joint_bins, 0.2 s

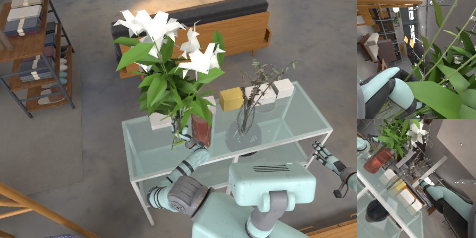R joints 73 81 -78 122 -139 13 -139, 489 -142 1008, 30 36 -88, 57 67 47, 25, tips 47 87 62, 23 121 82, 4 128 86. L joints 2 33 -7 108 57 108 -19, 392 489 1041, 68 43 60, 56 -82 -4, 14, tips 12 -20 103, 17 -51 105, 3 -42 106. Torso joints 256. Camera -234 37 2037, 50 36 -79, 51 -86 -6

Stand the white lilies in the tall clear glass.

128 128 128 128 128 128 128 79 128 128 128 128 128 128 128 128 128 128 128 128 128 128 128 128 50 128 130 128 128 126 128 128 126 128 128
